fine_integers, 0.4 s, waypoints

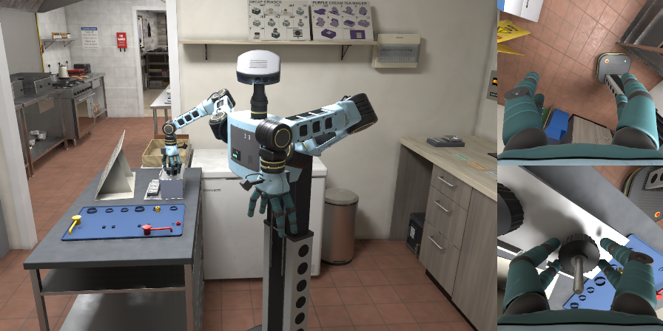R 136 -644 142, 1 0 -100, -6 100 0, 55, tips 19 -36 131, 19 36 131, -19 36 131, -19 -36 131. L 344 478 367, 0 0 -100, 0 -100 0, 112, tips 19 66 131, 19 -66 131, -19 -66 131, -19 66 131. Base. Camera 916 1228 820, -53 -79 -31, -83 55 1
13583,-64353,14215,-900,31351,32,5540,1889,-3584,13118,1857,3576,13096,-1857,3570,13123,-1857,-3566,13118,34435,47833,36749,31407,6,-26,11170,1856,6610,13104,1857,-6614,13101,-1857,-6614,13101,-1857,6612,13102,0,0,0

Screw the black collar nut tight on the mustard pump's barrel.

13589,-64305,14204,-1176,31372,-2,5598,1860,-3633,13139,1857,3686,13098,-1857,3684,13123,-1857,-3562,13115,34428,47860,36743,31409,3,-30,11170,1856,6610,13104,1857,-6615,13100,-1857,-6615,13101,-1857,6612,13102,18,8,-4
